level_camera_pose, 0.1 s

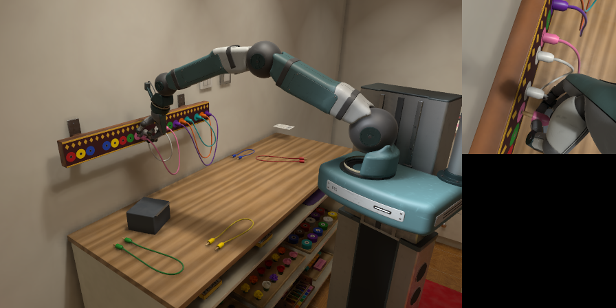R -326 403 1164, -78 61 -15, 47 73 50, 3, tips 16 33 107, 18 57 108, 6 45 62. Base. Camera 1506, 0 37 93, 100 0 0
R419601541422561485547573550003t500500500i500500500m500500500 B500500500

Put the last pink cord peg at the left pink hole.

R419601541424563484548572551000t503513493i503487493
